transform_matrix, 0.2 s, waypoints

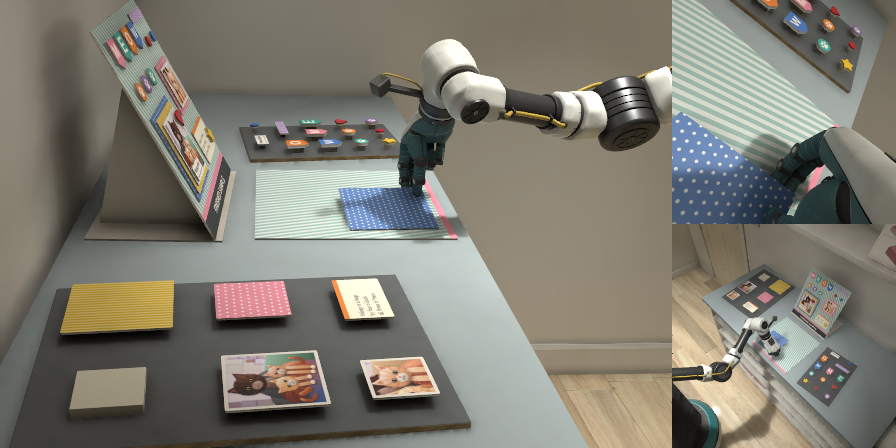R 407 -657 28, 14 14 -98, -56 -81 -19, 20, tips 15 32 123, 24 68 127, 6 67 127, -10 41 60, -22 40 54. Base. Camera 1420 164 506, -66 -65 -39, -71 70 4
matrix: 0.820 -0.555 0.135 0.407 -0.571 -0.808 0.143 -0.657 0.030 -0.195 -0.980 0.028; gripper: 0.020; thumb: 0.015 0.032 0.123; index: 0.024 0.068 0.127; middle: 0.006 0.067 0.127; ring: -0.010 0.041 0.060; little: -0.022 0.040 0.054
base: 0.000 0.000 0.000

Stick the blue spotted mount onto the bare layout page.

matrix: 0.825 -0.565 -0.012 0.410 -0.565 -0.824 -0.046 -0.654 0.016 0.045 -0.999 0.021; gripper: 0.018; thumb: 0.015 0.030 0.125; index: 0.023 0.063 0.125; middle: 0.007 0.063 0.124; ring: -0.010 0.040 0.065; little: -0.021 0.039 0.059
